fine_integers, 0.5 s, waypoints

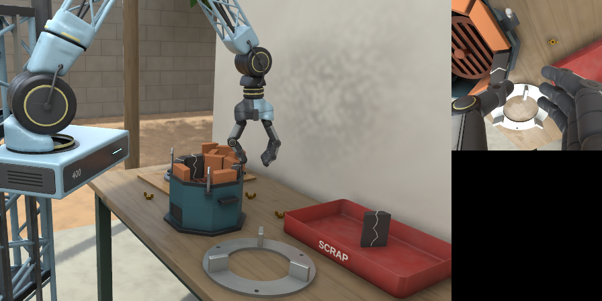R 515 353 221, 8 2 -100, 97 24 8, 42, tips 0 -34 175, 30 31 178, 0 32 178, -30 31 178. Base. Camera 679 -915 576, -19 95 -26, 98 21 5
51541,35259,22101,19098,24299,947,4204,0,-3383,17533,3034,3147,17786,0,3151,17780,-3035,3116,17770,0,0,0

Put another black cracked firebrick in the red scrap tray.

46515,35693,22748,21774,21822,794,4221,0,-3391,17524,3034,3078,17777,0,3138,17775,-3034,3093,17759,-2,0,-1
